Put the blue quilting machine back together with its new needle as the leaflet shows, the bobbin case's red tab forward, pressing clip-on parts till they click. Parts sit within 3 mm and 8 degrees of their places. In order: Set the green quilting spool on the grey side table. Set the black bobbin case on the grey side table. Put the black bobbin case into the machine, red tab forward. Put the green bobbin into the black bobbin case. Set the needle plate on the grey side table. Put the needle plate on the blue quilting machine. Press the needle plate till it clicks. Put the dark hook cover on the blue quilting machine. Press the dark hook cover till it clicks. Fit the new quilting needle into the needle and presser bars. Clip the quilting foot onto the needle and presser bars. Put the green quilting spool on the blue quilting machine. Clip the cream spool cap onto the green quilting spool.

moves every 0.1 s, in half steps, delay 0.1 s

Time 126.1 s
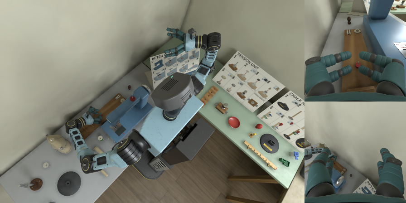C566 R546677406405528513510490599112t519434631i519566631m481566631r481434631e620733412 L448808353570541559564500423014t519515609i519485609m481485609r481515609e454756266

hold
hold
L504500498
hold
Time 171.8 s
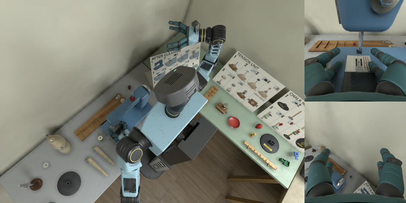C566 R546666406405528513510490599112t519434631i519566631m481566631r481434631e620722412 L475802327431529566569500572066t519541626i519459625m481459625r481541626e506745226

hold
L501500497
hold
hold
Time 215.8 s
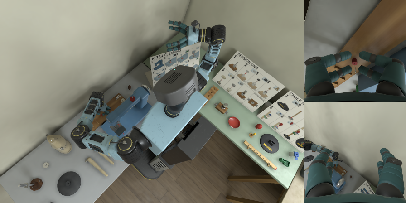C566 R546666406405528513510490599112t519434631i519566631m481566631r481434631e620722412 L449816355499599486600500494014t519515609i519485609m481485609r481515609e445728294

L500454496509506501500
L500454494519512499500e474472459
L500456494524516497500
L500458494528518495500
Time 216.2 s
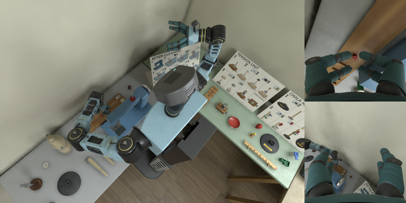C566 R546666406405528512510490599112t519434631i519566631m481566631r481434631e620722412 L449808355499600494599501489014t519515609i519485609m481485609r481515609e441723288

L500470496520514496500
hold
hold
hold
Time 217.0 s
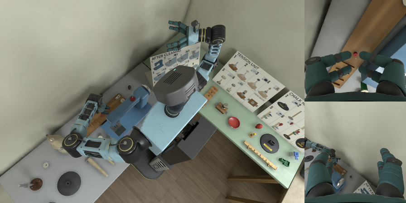C566 R546666406405528513510490599112t519434631i519566631m481566631r481434631e620722412 L449804355500600503599500483014t519515609i519485609m481485609r481515609e439721282

Lt500492507i500506503m500506503r500494503
Lt500501509i500507503m500507503r500493503
Lt500506509i500507502m500507502r500493502
Lt500509509i500504503m500505503r500495503
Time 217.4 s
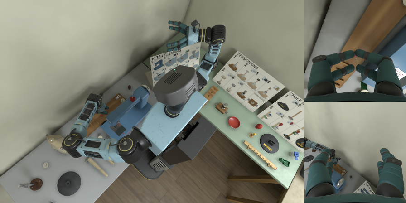C566 R546666406405528513510490599112t519434631i519566631m481566631r481434631e620722412 L449804355500600503599500483000t519510622i519493614m481493614r481507614e439721282

Lt500510508i500501504m500501504r500499504
Lt500509506i500498504m500499504r500501504
Li500497505m500498505r500502505
Li500496505m500498505r500502505
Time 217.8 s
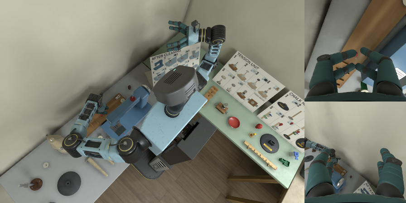C566 R546666406405528513510490599112t519434631i519566631m481566631r481434631e620722412 L449804355500600503599500483010t519520630i519494617m481492618r481507618e439721282

Li500496505m500497505r500503505
Li500496505m500496505r500504505
Li500496504m500495504r500505504
Li500495504m500494504r500506504
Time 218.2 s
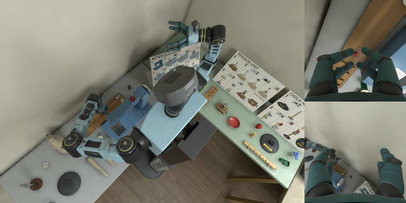C566 R546666406405528513510490599112t519434631i519566631m481566631r481434631e620722412 L449804355500600503599500483016t519521631i519489623m481489624r481511624e439721282

Li500495504m500494504r500506504
Li500495504m500495504r500505504
Li500495504m500495504r500505504
Li500495504m500496503r500504503
Li500496503
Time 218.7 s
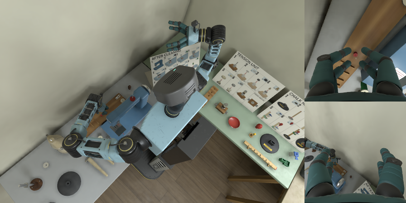C566 R546666406405528513510490599112t519434631i519566631m481566631r481434631e620722412 L449804355500600503599500483024t519521631i519481630m481480631r481520631e439721282

L502498499502500499500
L504496505508506499500
L508490514514512497500
L514486523522520495500
L518480529527526493500
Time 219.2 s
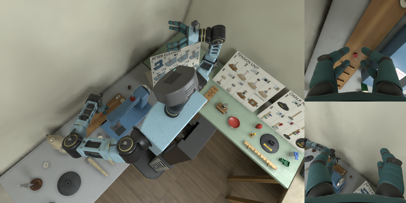C566 R546666406405528513510490599112t519434631i519566631m481566631r481434631e620722412 L449804356501600506598500481026t519521631i519479631m481479631r481521631e439721282

L524480533533530491500
L529480534534530488500
L533482532533532486500
L534482531533532486500
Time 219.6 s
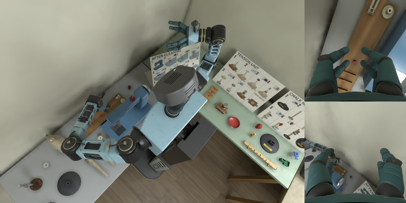C566 R546666406405528512510490599112t519434631i519566631m481566631r481434631e620722412 L454801362509597523593500464026t519521631i519479631m481479631r481521631e439722278

L536486531533534485500
L540488529532534483500
L541490526531534481500
L543490526528534480500
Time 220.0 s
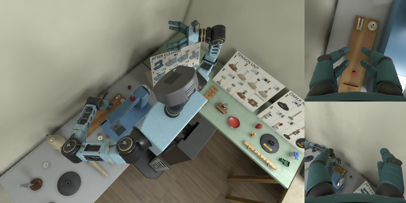C566 R546666406405528512510490599112t519434631i519566631m481566631r481434631e620722412 L459798367520591535586500450026t519521631i519479631m481479631r481521631e439723276

L544492523528534480500
L544492523528534478500
L544494523525534477500
L542494524524534475500
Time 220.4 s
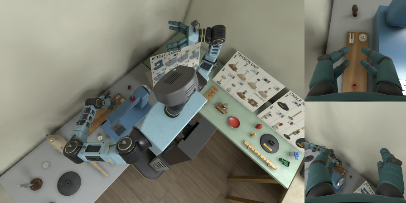C566 R546666406405528513510490599112t519434631i519566631m481566631r481434631e620722412 L467797372540581543574500432026t519521631i519479631m481479631r481521631e441727276

L544492523524534475500
L544494523522536474500e522532534
L547494524522536474500e524532544
L547494524519536473500
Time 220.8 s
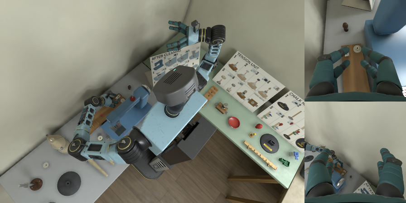C566 R546666406405528513510490599112t519434631i519566631m481566631r481434631e620722412 L473796376556570543561499421026t519521631i519479631m481479631r481521631e444731280

L545494525517534474500
L544494523515532474500
L538494519512528476500
L532496515510522481500
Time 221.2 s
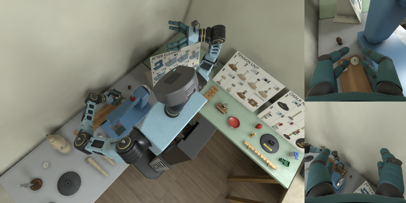C566 R546666406405528513510490599112t519434631i519566631m481566631r481434631e620722412 L482795380576555536543500410026t519521631i519479631m481479631r481521631e450737291

L521496509505516487500
hold
hold
hold
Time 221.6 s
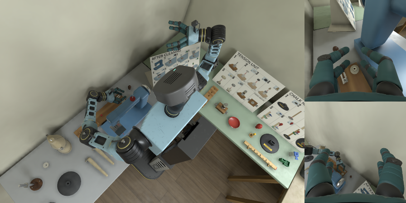C566 R546666406405528513510490599112t519434631i519566631m481566631r481434631e620722412 L485794382582548530535499406026t519521631i519479631m481479631r481521631e453738295

hold
hold
R500502496 L499502498
R500514496e500516500 L499514498e500514500
R500532496e500534500 L501532497e500532500
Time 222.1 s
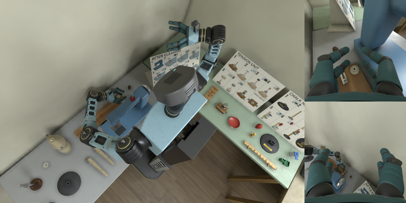C566 R546666406405528513510490599112t519434631i519566631m481566631r481434631e620722412 L485794382582548530535499406026t519521631i519479631m481479631r481521631e453738295

R500550496e500552500 L501550497e500550500
R501556497e500556500 L501556497e500558500
R501550497e501552502 L499550498e500554500
R501534497e503536501 L499534498e499538498
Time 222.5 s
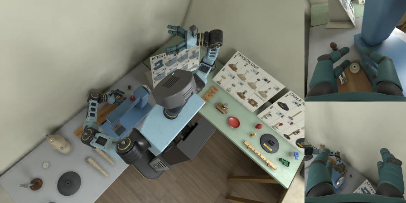C566 R546674406405528513510491599112t519434631i519566631m481566631r481434631e620729412 L485802382582548530535499406026t519521631i519479631m481479631r481521631e453745296

R500518496 Le500520500
hold
hold
hold
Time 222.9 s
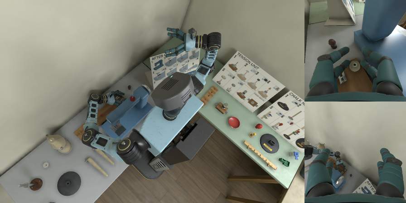C566 R546677406405528513510490599112t519434631i519566631m481566631r481434631e620733412 L485805382582548530535499406026t519521631i519479631m481479631r481521631e453750295

L501500497
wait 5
L502514499
L504528500503500501500
L504534500
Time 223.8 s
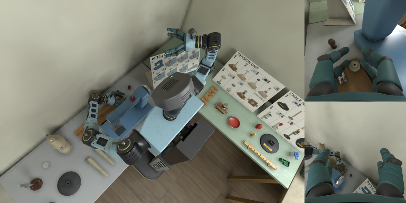C566 R546677406405528513510490599112t519434631i519566631m481566631r481434631e620733412 L485806382582548530535500406026t519521631i519479631m481479631r481521631e453750296

L504530498
hold
L501508497
hold
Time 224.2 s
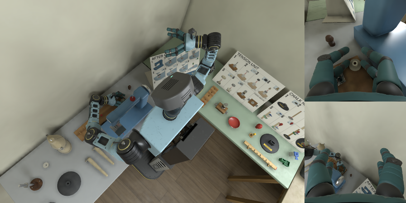C566 R546677406405528513510490599112t519434631i519566631m481566631r481434631e620733412 L486811382582548531535501406026t519521631i519479631m481479631r481521631e455752298

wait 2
Lm500512499r500488499
hold
Lm500512498r500488498
Lm500511498r500489498
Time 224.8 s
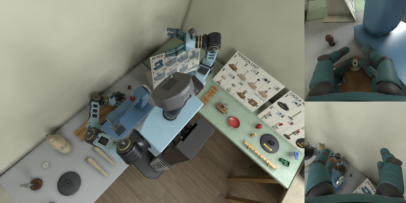C566 R546677406405528513510490599112t519434631i519566631m481566631r481434631e620733412 L486811382582548531535501406026t519521631i519479631m481486631r481514631e455752298

Lm500514496r500486496
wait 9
L501492497
L501484497
L498472496
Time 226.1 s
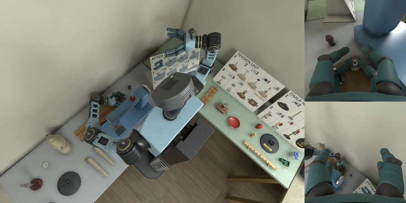C566 R546677406405528513510490599112t519434631i519566631m481566631r481434631e620733412 L486810382582548531535500406026t519521631i519479631m481486633r481514633e455751297

L494466496
L494470496
hold
hold
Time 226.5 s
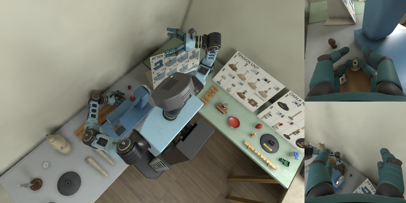C566 R546677406405528513510490599112t519434631i519566631m481566631r481434631e620733412 L485806382582549531535501406026t519521631i519479631m481486633r481514633e453750295

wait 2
R500498496 L501498497
R500488496e500488500 L501488497e497486503
R500472496e500472500 L501472497e497468503
R500454496e500454500 L501454497e496452502
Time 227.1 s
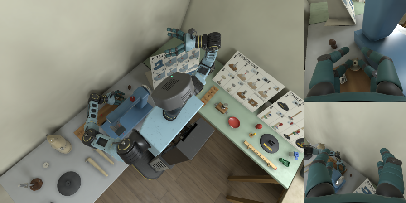C566 R546677406405528513510490599112t519434631i519566631m481566631r481434631e620733412 L485805382582548531535500406026t519521631i519479631m481486633r481514633e453750295

R500444496e501444502 L501444497e498446501
R500444496e500444500 L500444496e501446502
R500454496e499456498 L500456496e503454503
hold
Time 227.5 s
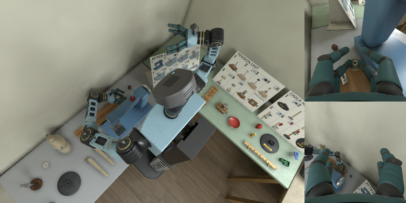C566 R546669406405528513510490599112t519434631i519566631m481566631r481434631e620725412 L485797382582548531535501406026t519521631i519479631m481486633r481514633e452742295

hold
hold
hold
L499496498
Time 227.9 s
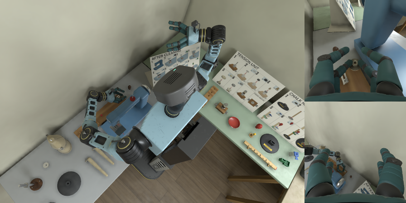C566 R546666406405528513510490599112t519434631i519566631m481566631r481434631e620722412 L485794382582548531535500406026t519521631i519479631m481486633r481514633e453738295

hold
hold
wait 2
L491496493498494501500
L478492489498486501500
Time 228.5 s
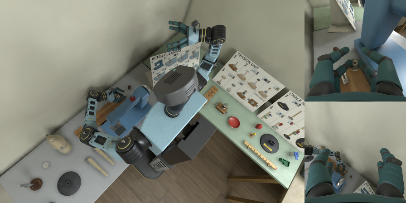C566 R546666406405528513510490599112t519434631i519566631m481566631r481434631e620722412 L485794382582548531535501406026t519521631i519479631m481486633r481514633e452738295

L465486482498478501500
L456482477499472503500
L449480471499468503500
L447480470499466503500
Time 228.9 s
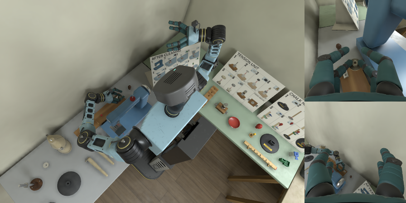C566 R546666406405528512510490599112t519434631i519566631m481566631r481434631e620722412 L481793381578549538544500410026t519521631i519479631m481486633r481514633e450738289

L444480469499466503500
L444480469499466503500
L445482466499466503500
L446482464498464501500
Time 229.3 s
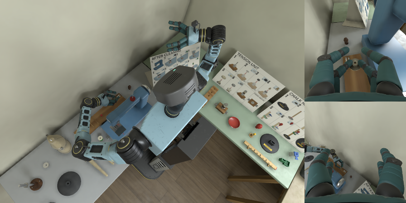C566 R546666406405528512510490599112t519434631i519566631m481566631r481434631e620722412 L472790376569551551560500420026t519521631i519479631m481486633r481514633e446735277

L446482464498464501500e487472432
L447484461498464501500
L449484460499466503500
L451484459499466503500
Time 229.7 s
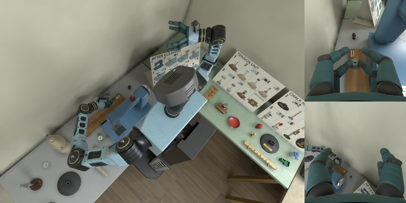C566 R546666406405528512510490599112t519434631i519566631m481566631r481434631e620722412 L463787371557553563574500433026t519521631i519479631m481486633r481514633e444731266

L452486457498466501500
L453488454498464501500
L457488453498464501500
L458490450498464501500
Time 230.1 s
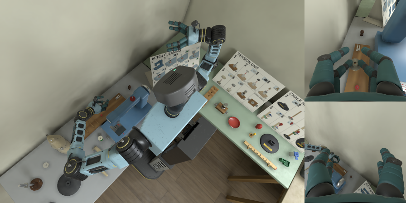C566 R546666406405528512510490599112t519434631i519566631m481566631r481434631e620722412 L454785365543554572586500449026t519521631i519479631m481486633r481514633e444727255

L462490449498466501500
L465492445498466501500
L468494442500466500500
L471494440500464500500
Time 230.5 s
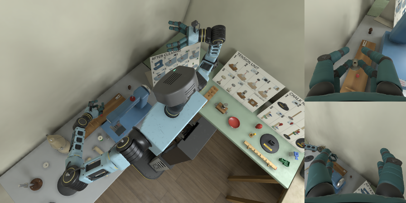C566 R546666406405528512510490599112t519434631i519566631m481566631r481434631e620722412 L447783357528555579594500467026t519521631i519479631m481486633r481514633e445721246

L476496436500464500500
L482498434500464500500
L487500430500464500500
L494502427500464500500
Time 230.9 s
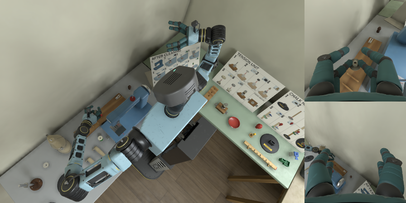C566 R546666406405528512510490599112t519434631i519566631m481566631r481434631e620722412 L442783348512556582599500486026t519521631i519479631m481486633r481514633e447714237

L501504424500464500500
L511506420500466500500
L523508417503466501500
L534508415504466500500
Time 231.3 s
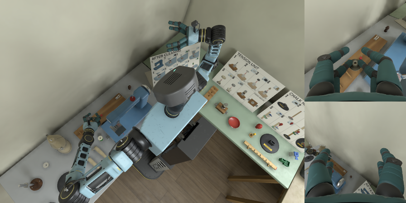C566 R546666405405528512510490599112t519434631i519566631m481566631r481434631e620722412 L442784334493556583600500508026t519521631i519479631m481486633r481514633e451704229

L546510417505466502500
L553510418505468502500
L562512423505470502500
L568514429505470502500
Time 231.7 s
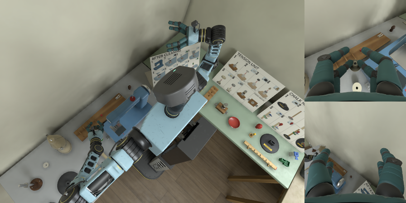C566 R546666405405528512510490599112t519434631i519566631m481566631r481434631e620722412 L448785321477553581596500527026t519521631i519479631m481488632r481512632e454698226

L576516437505470502500
L581518445505470502500
L588520456505470502500
L591522469505470502500e523588499
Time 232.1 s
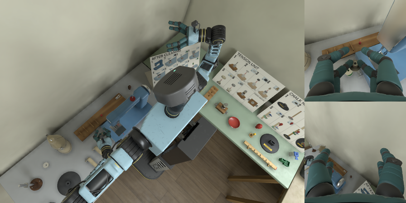C566 R546666405405528513510490599112t519434631i519566631m481566631r481434631e620722412 L460788311464551578591500542026t519521631i519479631m481488632r481512632e455703225

L589526492505468502500
L585530513503466503500
L572530538503466501500
L560530558500468500500
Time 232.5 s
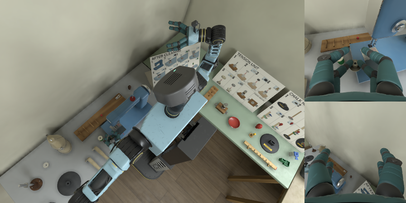C566 R546666405405528513510490599112t519434631i519566631m481566631r481434631e620722412 L473792310450548572582500557026t519521631i519479631m481488632r481512632e461722226

L542526567499472498500
L528522569499478498500
L514518561499482498500
L508514551499488498500
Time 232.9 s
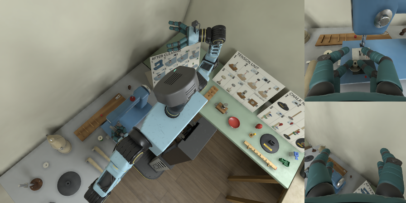C566 R546666405405528513510490599112t519434631i519566631m481566631r481434631e620722412 L479796318440548564573500568026t519521631i519479631m481488632r481512632e469736230

L503508533499492498500
L500504517
hold
L500500500
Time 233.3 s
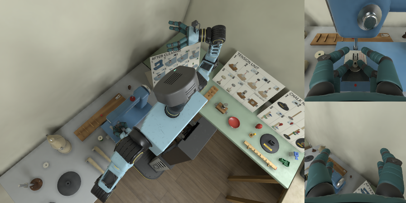C566 R546666406405528513510490599112t519434631i519566631m481566631r481434631e620722412 L480798325437548560569500573026t519521631i519479631m481488632r481512632e473744235

hold
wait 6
L490502508
L479504517
L472506527
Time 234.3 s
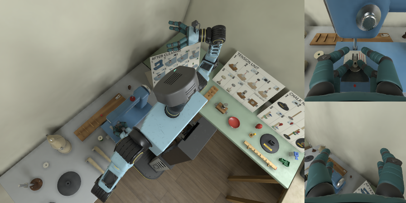C566 R546666406405528513510490599112t519434631i519566631m481566631r481434631e620722412 L480798325437549560569500572026t519521631i519479631m481488632r481512632e473743235

L468508528
L475506523
L483504516
L487502510
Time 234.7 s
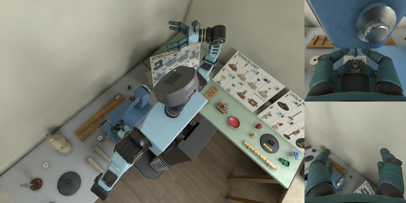C566 R546666406405528513510490599112t519434631i519566631m481566631r481434631e620722412 L475799330437549560569500573026t519521631i519479631m481488632r481512632e472745237

L490502506
L493504505
L496506502
L500506500
